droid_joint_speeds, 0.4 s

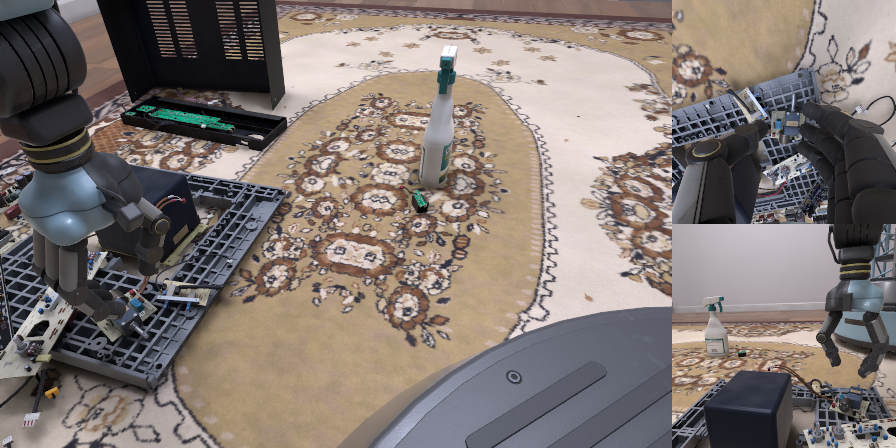R joints -17 80 4 90 -19 11 -79, 646 217 129, 0 0 -100, -43 90 0, 42, tips 0 -34 176, 30 32 178, 0 31 178, -30 31 178. Torso joints 162. Camera 172 140 523, 70 -34 -63, -46 -89 -3

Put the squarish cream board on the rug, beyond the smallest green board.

[-0.06, 0.05, -0.01, -0.07, 0.06, 0.01, 0.00, 0.73, 0.000, 0.000, 0.000, 0.000, 0.000, 0.000, 0.000, 0.000, 0.000, 0.000, 0.000, 0.000, 0.003]
